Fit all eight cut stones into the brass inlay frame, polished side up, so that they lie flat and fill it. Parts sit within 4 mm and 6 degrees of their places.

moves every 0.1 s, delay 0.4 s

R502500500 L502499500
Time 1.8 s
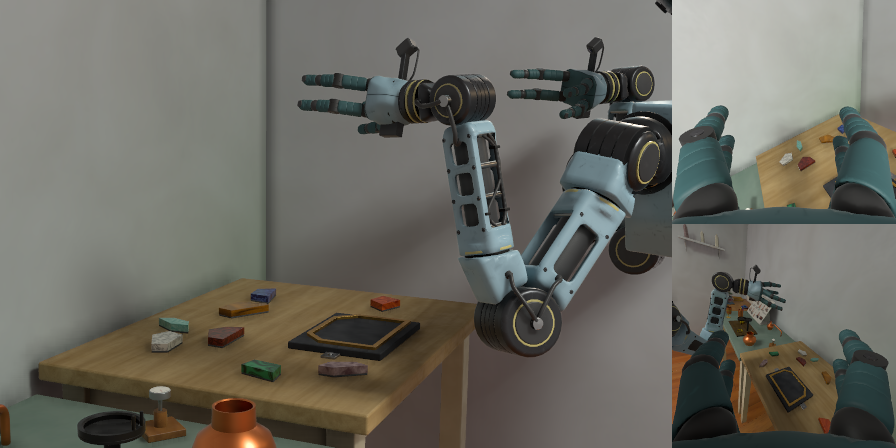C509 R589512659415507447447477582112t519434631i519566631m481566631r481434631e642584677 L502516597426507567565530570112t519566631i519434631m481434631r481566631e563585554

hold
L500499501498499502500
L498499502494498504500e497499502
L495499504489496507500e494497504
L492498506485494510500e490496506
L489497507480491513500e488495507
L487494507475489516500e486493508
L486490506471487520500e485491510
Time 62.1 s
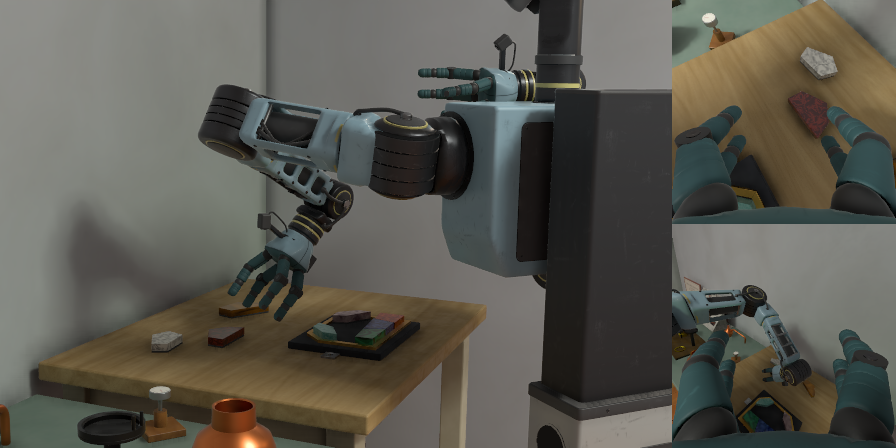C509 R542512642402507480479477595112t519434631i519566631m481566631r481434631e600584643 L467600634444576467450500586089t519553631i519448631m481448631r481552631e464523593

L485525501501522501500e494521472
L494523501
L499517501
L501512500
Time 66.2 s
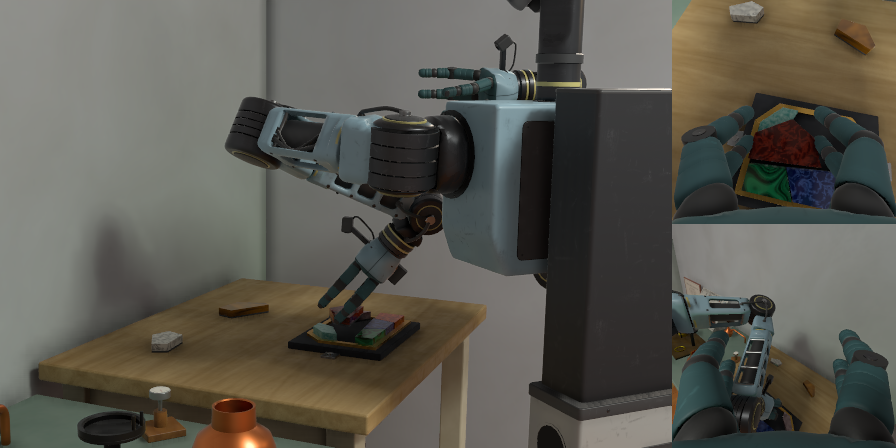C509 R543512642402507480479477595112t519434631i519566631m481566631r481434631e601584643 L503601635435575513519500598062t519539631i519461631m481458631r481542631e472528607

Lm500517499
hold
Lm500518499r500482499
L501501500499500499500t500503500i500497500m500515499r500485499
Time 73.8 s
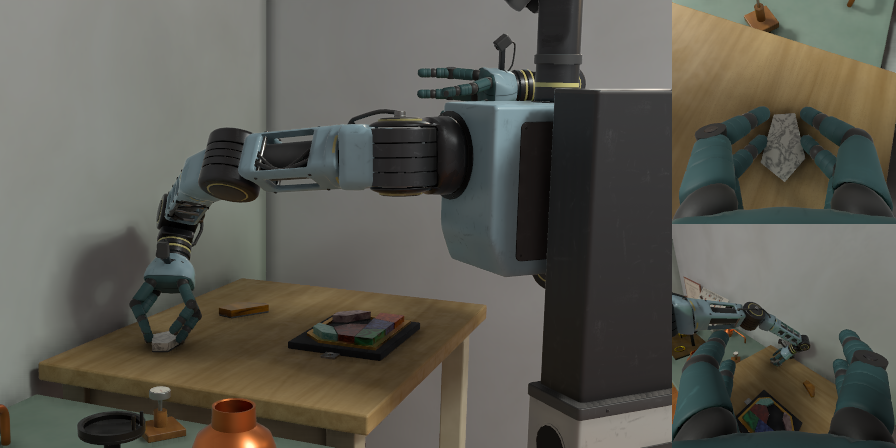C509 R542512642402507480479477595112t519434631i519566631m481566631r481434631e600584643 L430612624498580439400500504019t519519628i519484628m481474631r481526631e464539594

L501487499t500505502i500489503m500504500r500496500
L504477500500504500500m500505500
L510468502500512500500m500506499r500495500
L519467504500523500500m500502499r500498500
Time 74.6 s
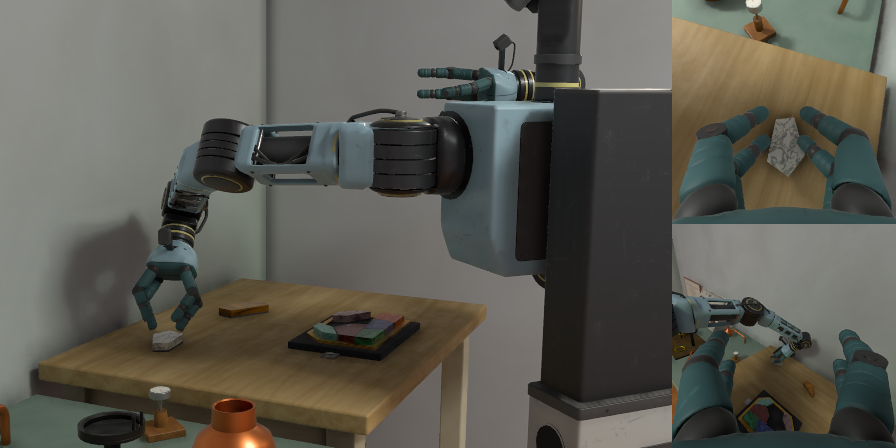C509 R542512642402507480479477595112t519434631i519566631m481566631r481434631e600584643 L431604625493580440401500511031t519524631i519476631m481477631r481523631e462535592

L541498513499553499500e498486491
L542499513499553499500e498489491
L542499513500553499500e498491490
L542500512500553499500
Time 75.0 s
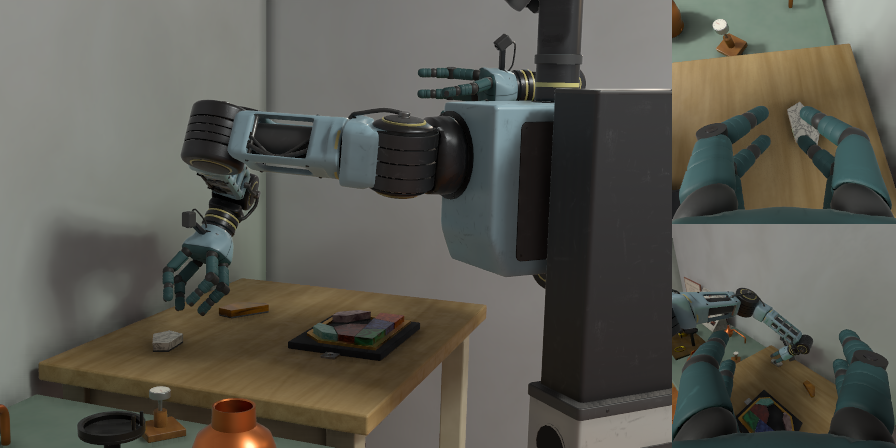C509 R542512642402507480479477595112t519434631i519566631m481566631r481434631e600584643 L441599628465579451418499557032t519524631i519476631m481477631r481524631e459528584

L543500513500553500500
L541500519500553500500e496503488
L537499531500554500500e498506493
L534499540500554499500e498503494
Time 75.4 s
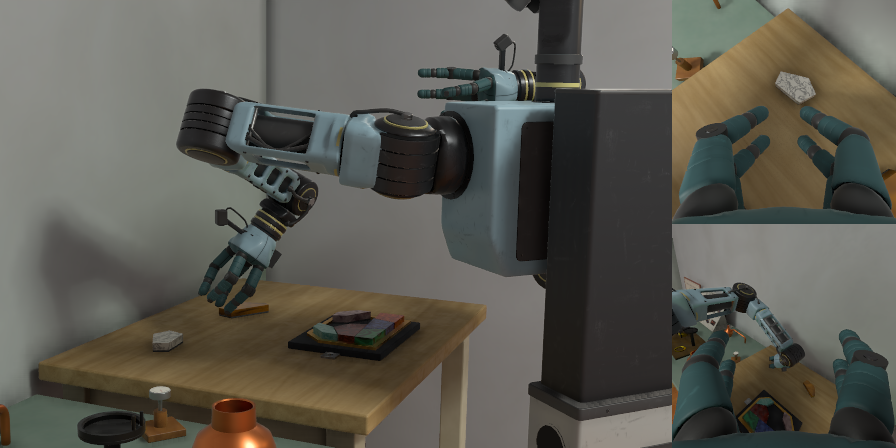C509 R542512642402507480479477595112t519434631i519566631m481566631r481434631e600584643 L453599634443579479466500594032t519524631i519476631m481476631r481524631e458524581

L533499542500554500500e499501495
L535499536500554500500e498501490
L538499528501554500500e496507482
L541499516501554499500e494510472
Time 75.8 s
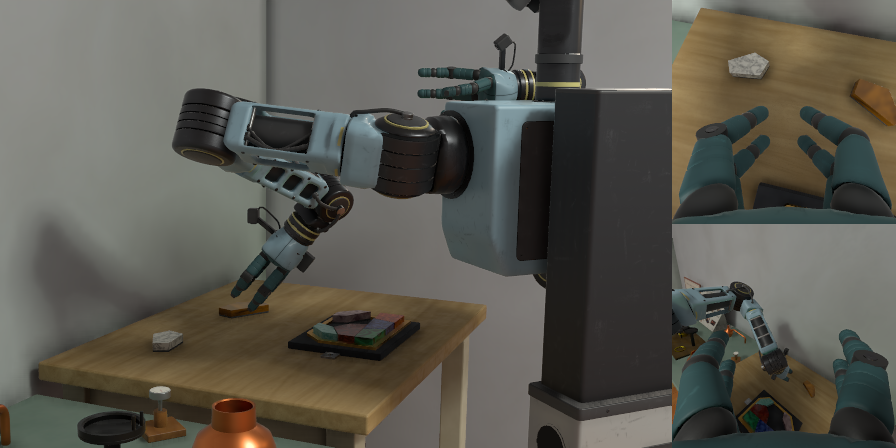C509 R542512642402507480479477595112t519434631i519566631m481566631r481434631e600584643 L466599642441579515525500597032t519524631i519476631m481476631r481524631e457524577

L545500506501554499500e494515467
L546501496501552499500e496513467
L548503489501549499500e496514467
L543504486501542500500e498511474
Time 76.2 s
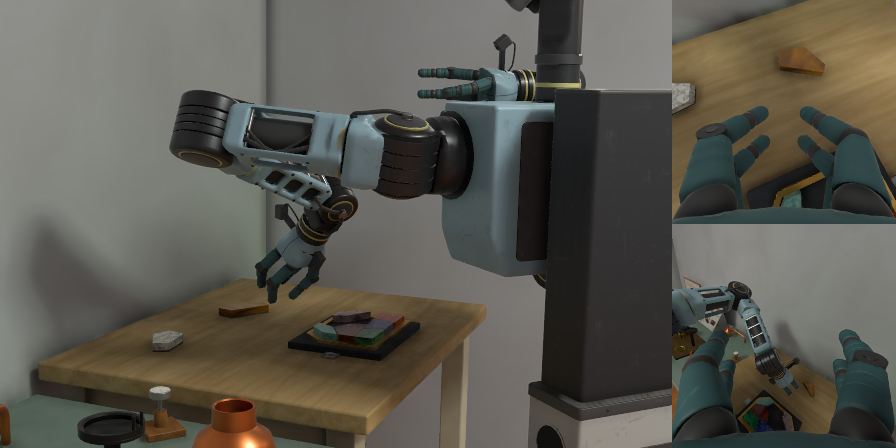C509 R542512642402507480479478595112t519434631i519566631m481566631r481434631e600584643 L478599654460580546576501565032t519524631i519476631m481476631r481524631e457524575

L535506486501532500500
L525507489500522499500
L515507492500513499500
L509506495500507499500
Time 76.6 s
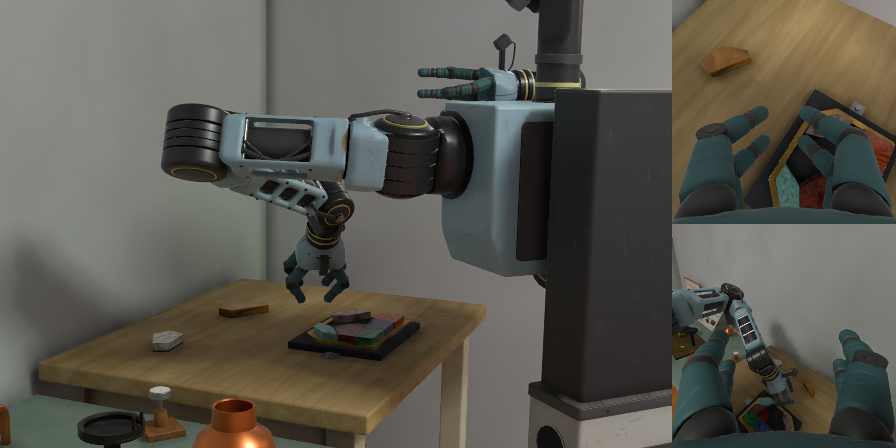C509 R542512642402507480479477595112t519434631i519566631m481566631r481434631e600584643 L494599653492580560599501512032t519524631i519476631m481476631r481524631e455528565

hold
hold
hold
hold
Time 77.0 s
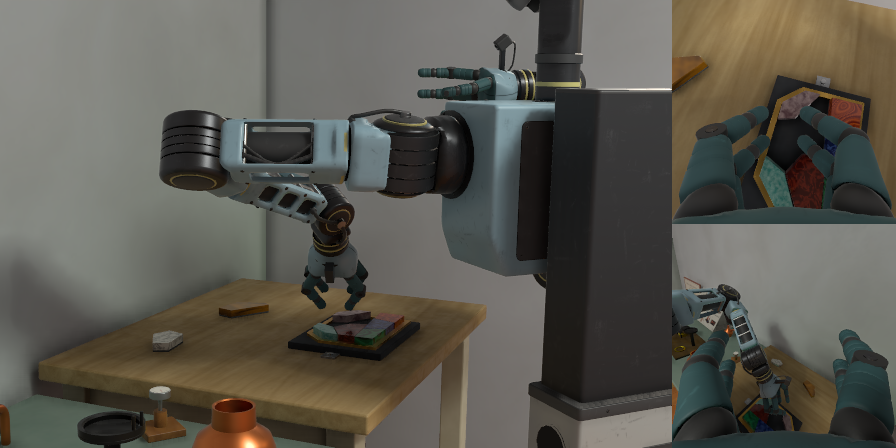C509 R542512642402507480479477595112t519434631i519566631m481566631r481434631e601584643 L502602650508579561599501487032t519524631i519476631m481476631r481524631e455531560

hold
hold
L500500500
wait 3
L496497502500496500500t500506500i500494500m500494500r500506500
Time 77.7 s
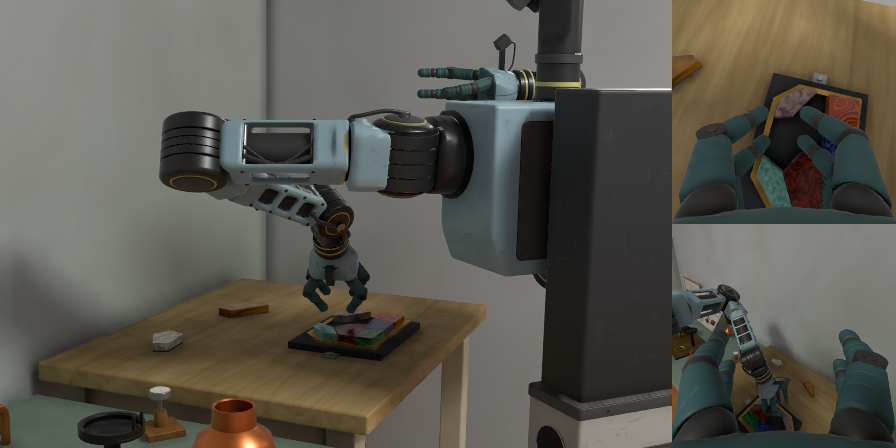C509 R542512642402507480479477595112t519434631i519566631m481566631r481434631e601584643 L503602650509579560599500486032t519524631i519476631m481476631r481524631e455531560

L490494506500491500500t500513500i500487500m500487500r500513500
L479493510500481500500
L470494514500472501500
L462496514500463501500
L458497513500456500500
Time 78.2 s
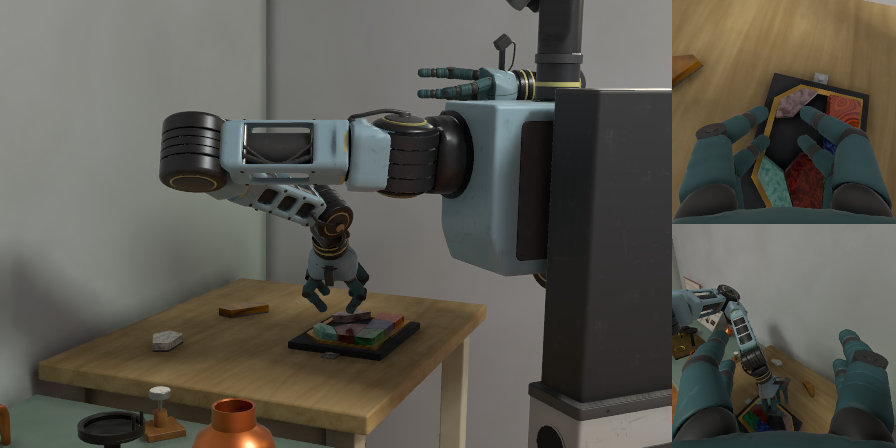C509 R542512642402507480479477595112t519434631i519566631m481566631r481434631e601584643 L502602650508579560599500486034t519525631i519475631m481475631r481525631e455531560

L457498507500452500500
L458498500500450500500r500501500
L462498489500449501500
L465498480500449501500e503500522
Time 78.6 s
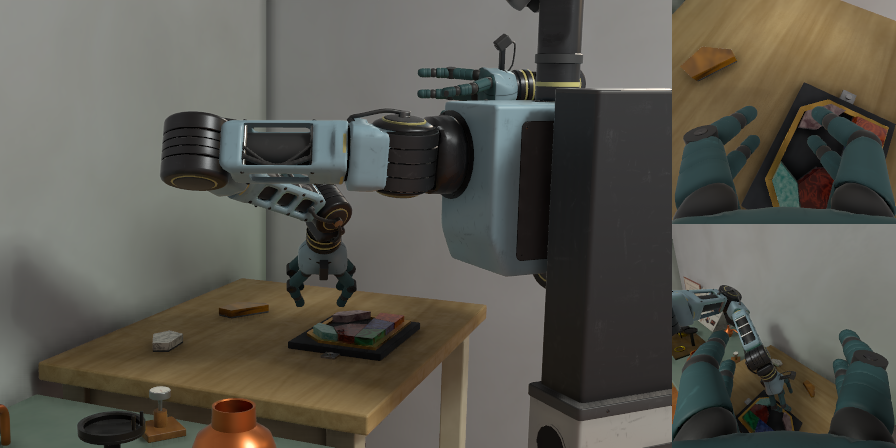C509 R542512642402507480479477595112t519434631i519566631m481566631r481434631e601584643 L493601654492579560599500513056t519537631i519464631m481464631r481536631e455531563

L468499470500448501500
L470499464500449501500
L470499462500449501500
L469499464499449501500
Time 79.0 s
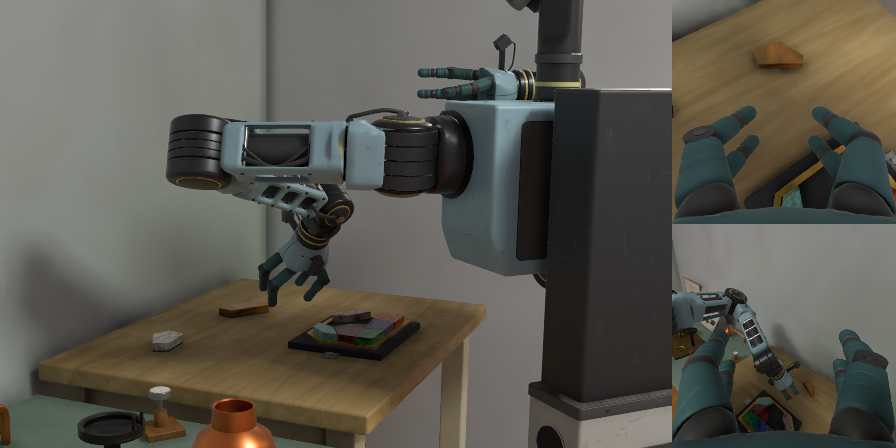C509 R542512642402507480479477595112t519434631i519566631m481566631r481434631e601584643 L478601654463580547578499562057t519537631i519463631m481463631r481537631e455532570

L467499471499448501500
L466499479499448501500
L465499484499449500500
L464499486499449500500
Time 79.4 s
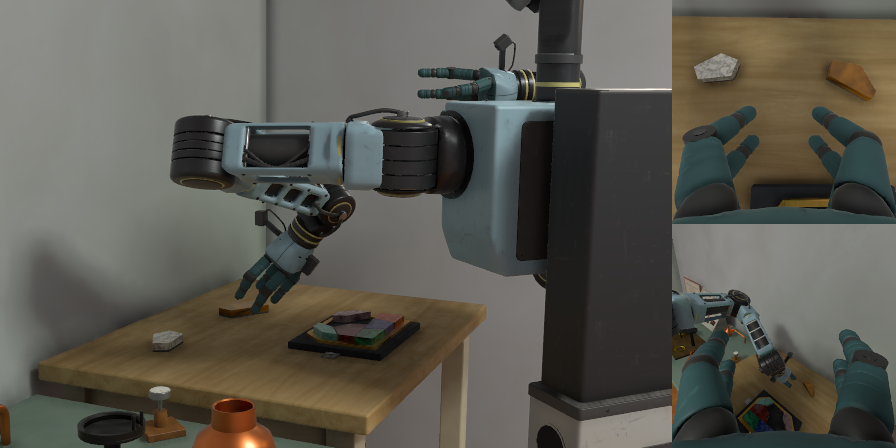C509 R542512642402507480479477595112t519434631i519566631m481566631r481434631e600584643 L467600644443580520532499595057t519537631i519463631m481463631r481537631e456533574

L464499487500449500500e504501515
L464499487500449501500
L465499488500450501500
L465499488500450501500
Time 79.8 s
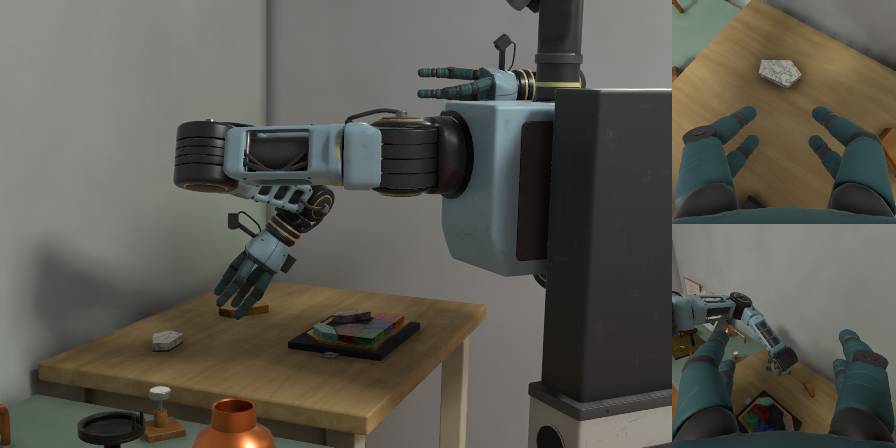C509 R542512642402507480479477595112t519434631i519566631m481566631r481434631e600584643 L455601635442580485475500597057t519537631i519463631m481463631r481537631e457534577

L466502488500451500500
L467506489500452501500
L473516490500460501500
L479524493500470501500
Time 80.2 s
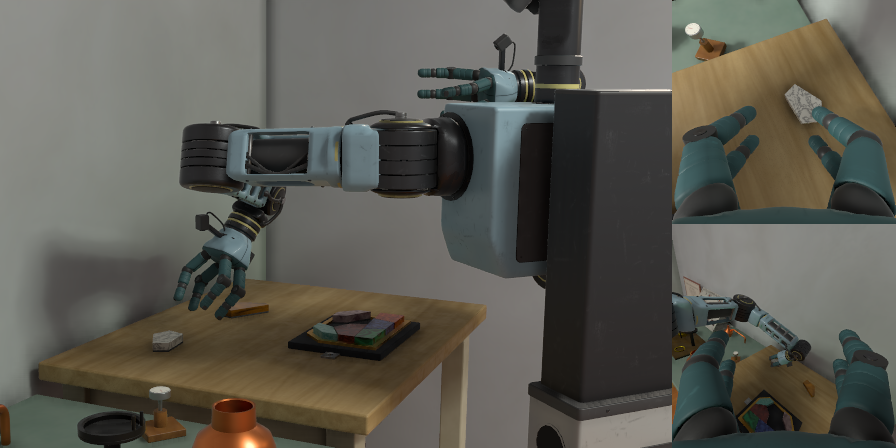C509 R542512642402507480479477595112t519434631i519566631m481566631r481434631e600584643 L443601630460580455426500567057t519537631i519463631m481463631r481537631e458535582

L488526495501483501500
L495523497501492501500
L499516498
L501510499
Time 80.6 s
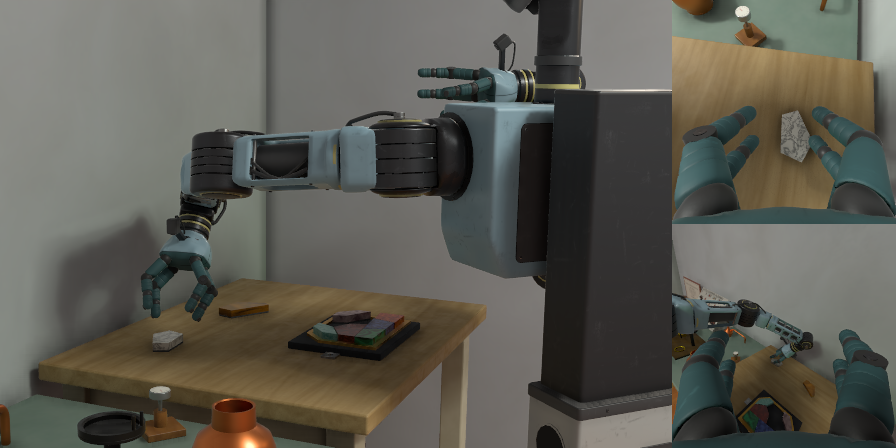C509 R542512642402507480479477595112t519434631i519566631m481566631r481434631e600584643 L433603627489580440402501519057t519537631i519463631m481463631r481537631e461539588

L501505499
hold
hold
hold
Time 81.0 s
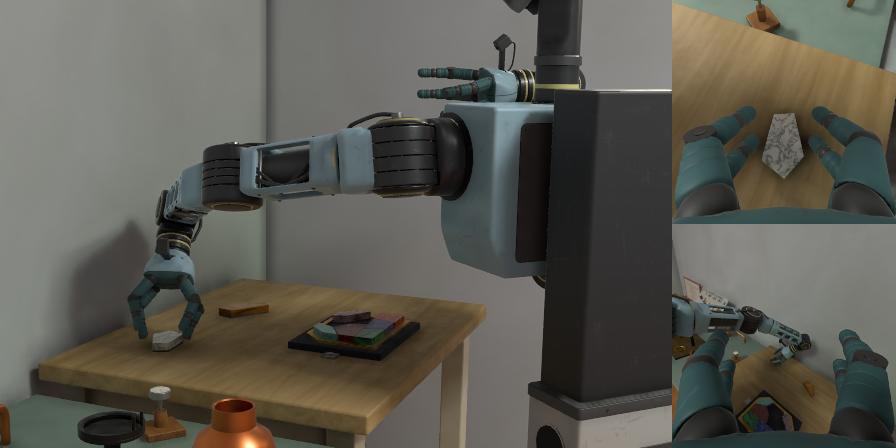C509 R542512642402507480479477595112t519434631i519566631m481566631r481434631e600584643 L430611625499580440400500503057t519537631i519463631m481463631r481537631e464544593

hold
hold
hold
L502498499
hold
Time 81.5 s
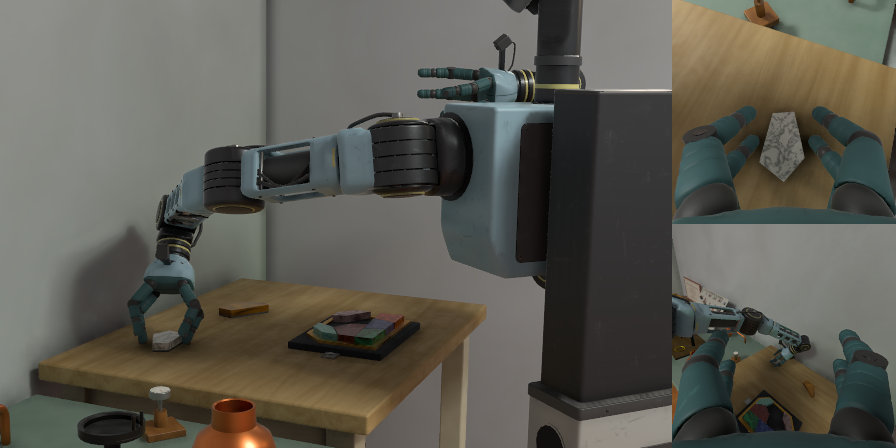C509 R542512642402507480479477595112t519434631i519566631m481566631r481434631e600584643 L430612625498580440400500503057t519537631i519463631m481463631r481537631e464544593

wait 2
Lt500494500i500506500m500506500r500494500
Lt500488500i500512500m500512500r500488500
Lt500488500i500512500m500512500r500488500
Lt500491498i500514497m500514497r500486497
Lt500480493i500530488m500531488r500469488
Lt500474488i500539479m500542478r500458478
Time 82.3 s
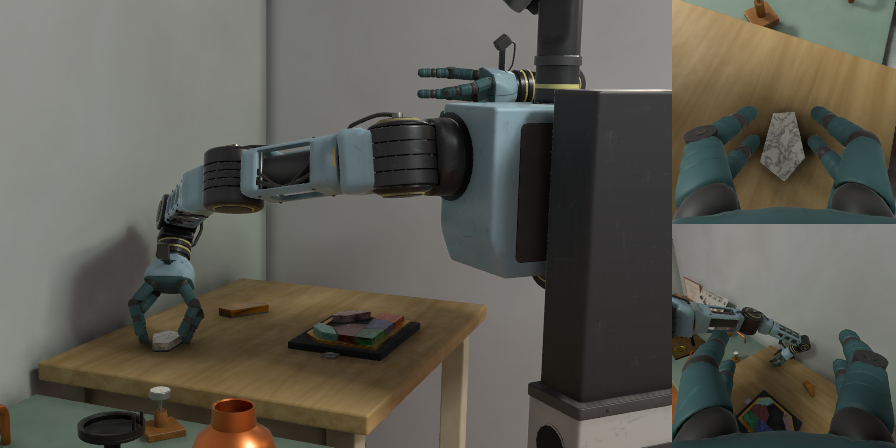C509 R542512642402507480479477595112t519434631i519566631m481566631r481434631e600584643 L430612625498580440400500503051t519534631i519466631m481466631r481534631e464544593

Lt500484493i500524488m500535484r500465484
Lt500515506i500479509m500502501r500498501
hold
Lt500513505i500479508r500496501
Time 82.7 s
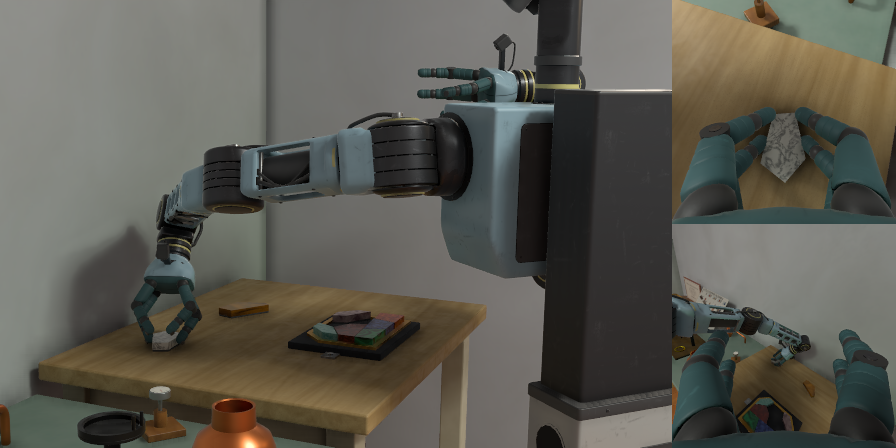C509 R542512642402507480479477595112t519434631i519566631m481566631r481434631e600584643 L430612625498580440400500503007t519514627i519491625m481474630r481526631e464544593

Li500490502m500504500r500495499
Li500496501m500505500r500494499
Li500499500m500506499r500494499
Lm500507499r500493499
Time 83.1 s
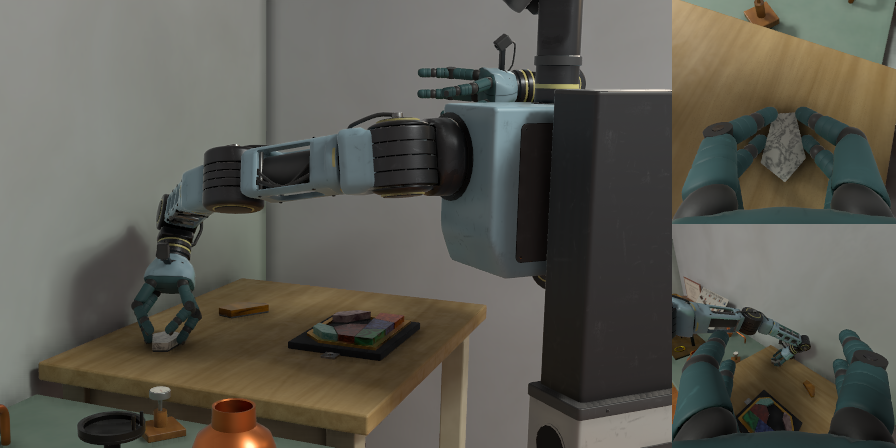C509 R542512642402507480479477595112t519434631i519566631m481566631r481434631e600584643 L430612625498580440400500503023t519521630i519482630m481473632r481528632e464544593

L502497499r500493498
L502493499m500508498
L501487499r500492498
L501483499m500509498
L502481499m500509498r500491498
L502483499m500510497
